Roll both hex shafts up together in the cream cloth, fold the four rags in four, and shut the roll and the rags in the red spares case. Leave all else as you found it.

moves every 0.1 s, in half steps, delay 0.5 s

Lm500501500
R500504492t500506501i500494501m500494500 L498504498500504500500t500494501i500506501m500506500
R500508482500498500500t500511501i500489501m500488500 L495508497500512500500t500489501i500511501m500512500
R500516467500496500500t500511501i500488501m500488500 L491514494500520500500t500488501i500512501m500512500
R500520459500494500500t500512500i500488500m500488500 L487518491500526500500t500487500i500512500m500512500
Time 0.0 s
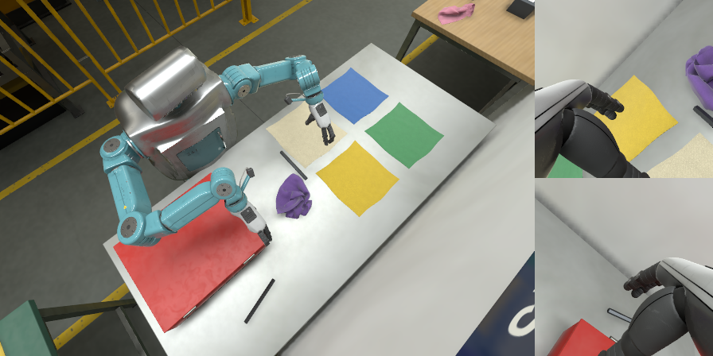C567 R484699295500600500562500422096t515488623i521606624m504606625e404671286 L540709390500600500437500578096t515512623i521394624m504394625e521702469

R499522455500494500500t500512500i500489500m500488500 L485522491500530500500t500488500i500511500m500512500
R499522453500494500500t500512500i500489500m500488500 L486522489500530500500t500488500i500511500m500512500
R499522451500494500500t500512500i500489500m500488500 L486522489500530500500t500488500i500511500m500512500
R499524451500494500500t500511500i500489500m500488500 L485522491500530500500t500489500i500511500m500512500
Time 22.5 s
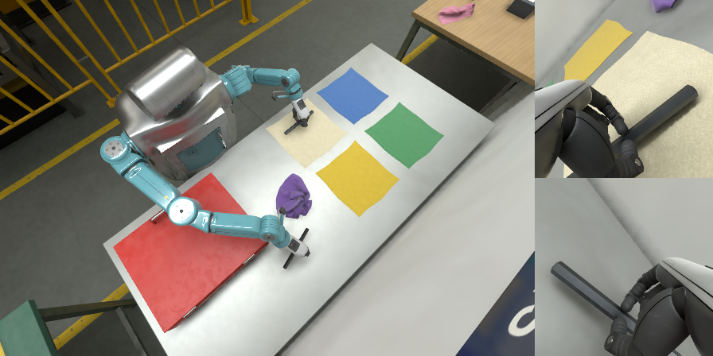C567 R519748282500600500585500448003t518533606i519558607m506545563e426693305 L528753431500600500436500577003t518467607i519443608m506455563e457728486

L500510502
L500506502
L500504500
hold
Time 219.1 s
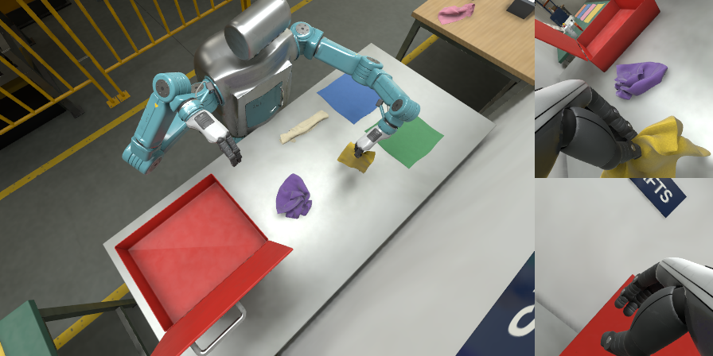C567 R470644330531588465558453434033t515523624i521570625m504571626e396667343 L580714370501600501580499559000t515464625i520449626m506450626e590689447

hold
hold
hold
hold
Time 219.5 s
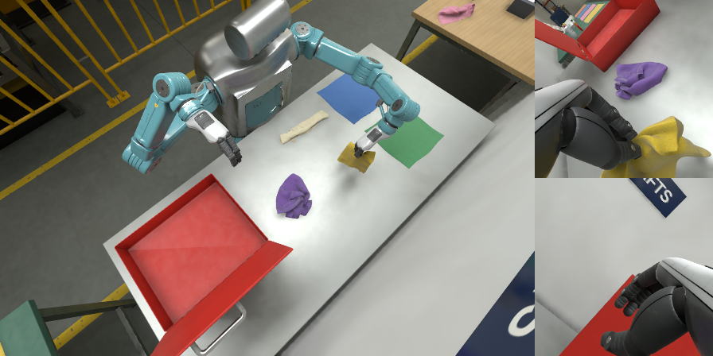C567 R470644330531588465558453434033t515523624i521570625m504571626e396667343 L580714370501600501580499559000t515464625i520449626m506450626e590689447

hold
hold
hold
L502496513e509494516
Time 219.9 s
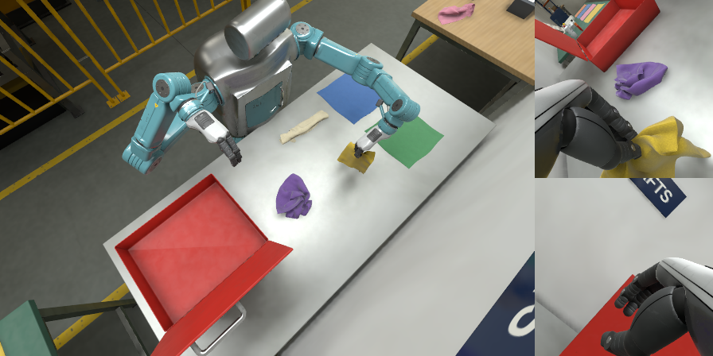C567 R470644330531588465558453434033t515523624i521570625m504571626e396667343 L580714370501600501580499559000t515464625i520449626m506450626e590689447

L503490525502498498500
L505486538503496495500
L506484544505496495500
L507484548505496495500
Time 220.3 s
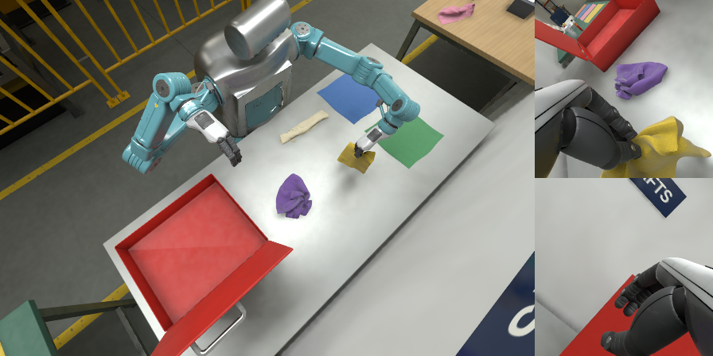C567 R470644330531588465558453434033t515523624i521570625m504571626e396667343 L580714370501600501580499559000t515464625i520449626m506450626e590689447

L507484548505496495500
L507484548505496495500
L507484548505496495500
L507484548505496495500
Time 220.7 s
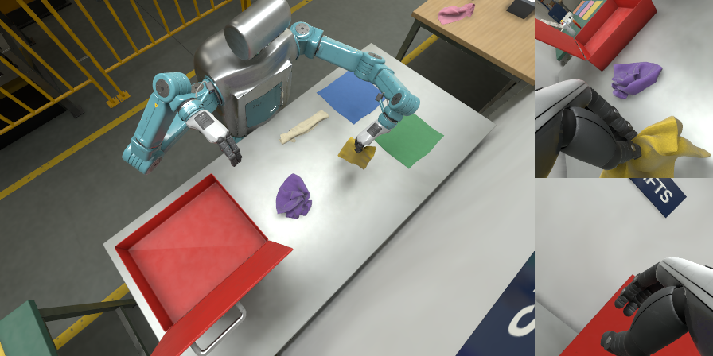C567 R470644330531588465558453434033t515523624i521570625m504571626e396667343 L581712376503600502579496561000t515464625i520449626m506450626e592687452

L507484546505494495500
L505486536
L504492523502498498500
L502496511502500498500
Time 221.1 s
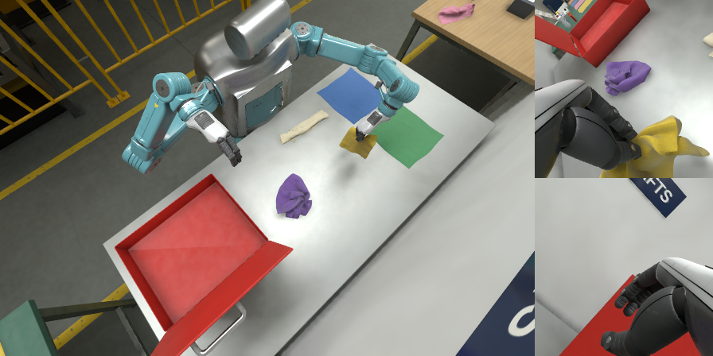C567 R470644330531588465558453434033t515523624i521570625m504571626e396667343 L583709387507600506577491563000t515464625i520449626m506450626e596687460

L501500504
hold
hold
hold
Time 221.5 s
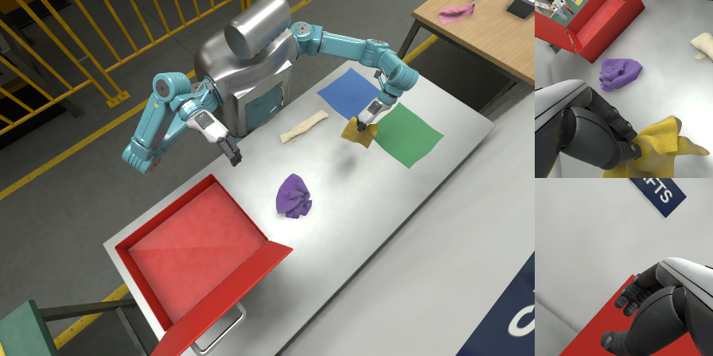C567 R470644330531588465558453434033t515523624i521570625m504571626e396667343 L584706395510599508575487565000t515464625i520449626m506450626e598686467

hold
B500498500
B500493500
B500486500
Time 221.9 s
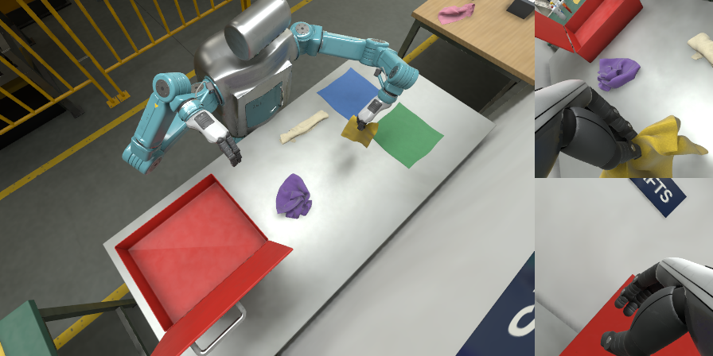C567 R470644330531588465558453434033t515523624i521570625m504571626e396667343 L584706396511599509575486565000t515464625i520449626m506450626e598685468

B500477500
B500469500
B501461500
B501454500
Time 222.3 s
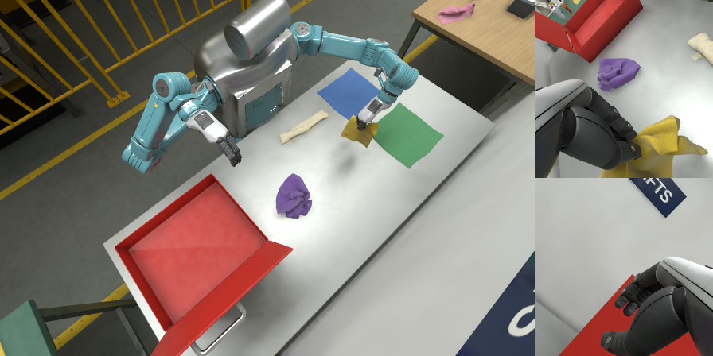C567 R470644330531588465559453434033t515523624i521570625m504571626e396667343 L584706396510599509575486565000t515464625i520449626m506450626e598685468

B501448501
B501442501
B501438500
B501435500
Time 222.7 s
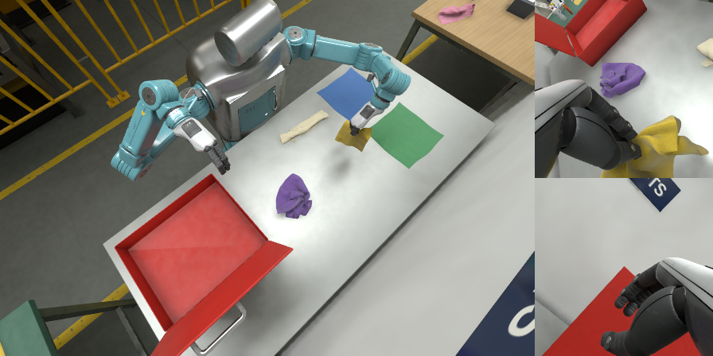C567 R462644323531588464558453434033t515523624i521570625m504571626e389667337 L575706389510599509575486565000t515464625i520449626m506450626e591685462

B501432500
B501431500
B500430501
B501431501
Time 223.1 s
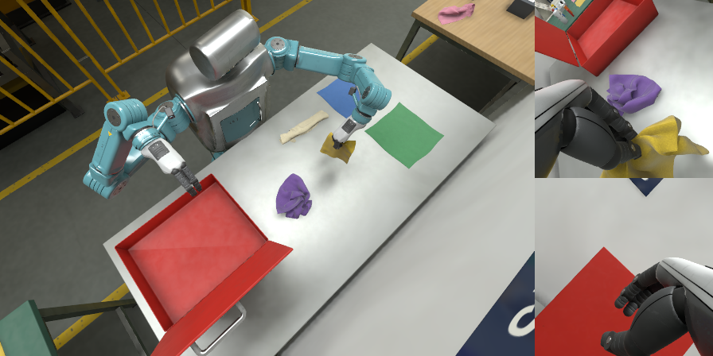C567 R444644308531588465559453434033t515523624i521570625m504571626e372667323 L557706374510599509575486565000t515464625i520449626m506450626e574685448

B501433500
B501436500
B501439500
B501444500
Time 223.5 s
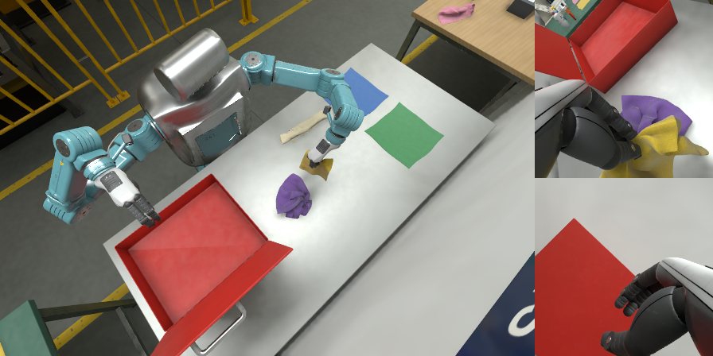C567 R420644288531588465559453434033t515523624i521570625m504571626e349667304 L534706355511599509575486565000t515464625i520449626m506450626e551685429

B500450500
B500456501
B501463501
B501471500
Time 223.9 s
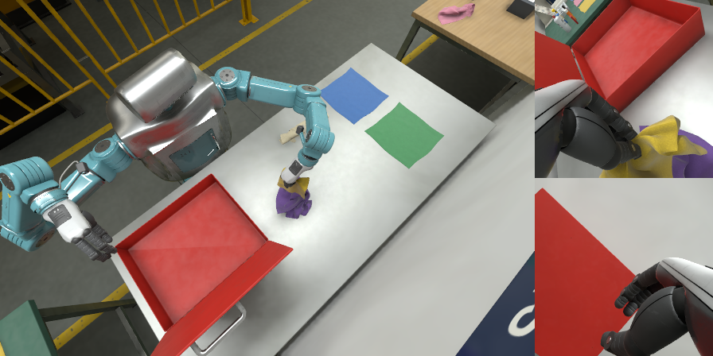C567 R398644270531588465559453434033t515523624i521570625m504571626e326667285 L512706336511599509575486565000t515464625i520449626m506450626e528685411

L502500500 B500479500
B500487500
hold
hold
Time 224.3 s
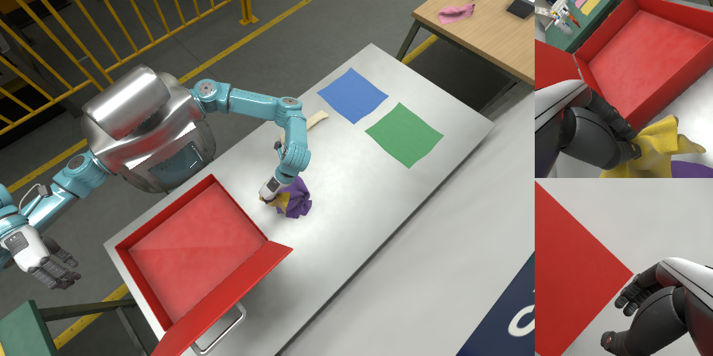C567 R382644256532588465559453434033t515523624i521570625m504571626e309667270 L495706323511599509575486565000t515464625i520449626m506450626e511685396

hold
hold
hold
hold
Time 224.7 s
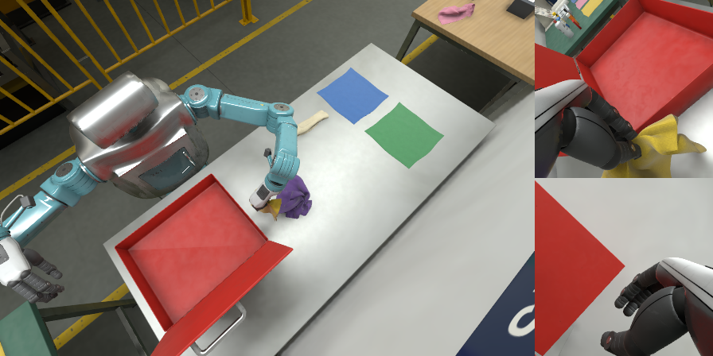C567 R375644251532588465559453434033t515523624i521570625m504571626e302667264 L489706318511599509575486565000t515464625i520449626m506450626e503685390

hold
hold
hold
hold
